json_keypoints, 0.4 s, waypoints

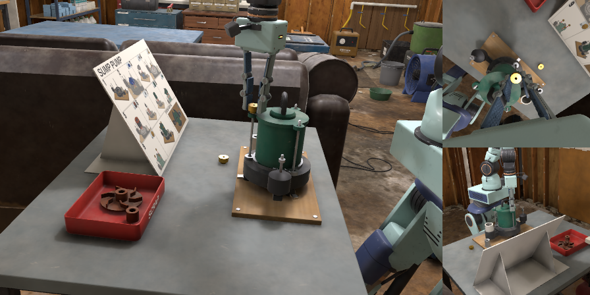R 398 -190 197, 0 -1 -100, 75 -66 0, 25. Base. Camera 572 711 481, -10 -91 -40, -99 9 5
{"arm": {"points": [398.1, -189.0, 316.8, 381.3, -174.6, 196.7, 415.1, -204.6, 196.9]}, "base": [0.0, 0.0, 0.000]}

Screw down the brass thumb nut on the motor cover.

{"arm": {"points": [400.4, -187.8, 316.9, 403.7, -171.4, 196.8, 399.4, -206.0, 197.0]}}
